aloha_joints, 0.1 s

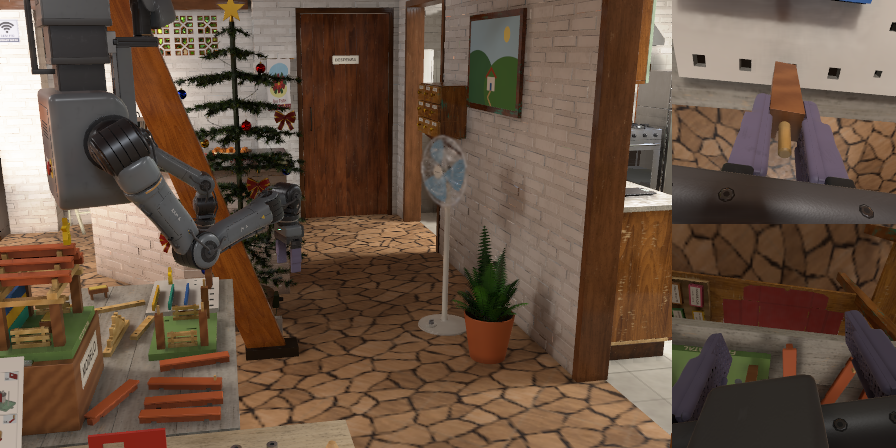R joints 27 -12 -24 77 2 -107 24, 534 -5 1080, 0 0 -100, 0 -100 0, 94. L joints 65 60 -102 63 -54 3 72, 450 551 955, 1 1 -100, 39 92 1, 23. Torso joints 648. Base. Camera -221 -1785 1692, 44 86 -25, 89 -46 -1
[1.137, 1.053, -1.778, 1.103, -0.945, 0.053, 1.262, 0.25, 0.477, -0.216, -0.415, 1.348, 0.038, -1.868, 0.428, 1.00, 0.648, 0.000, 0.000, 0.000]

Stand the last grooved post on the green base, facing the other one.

[1.163, 1.140, -1.786, 1.287, -0.957, 0.000, 1.186, 0.00, 0.477, -0.215, -0.416, 1.348, 0.039, -1.868, 0.428, 1.00, 0.648, 0.000, 0.000, 0.000]
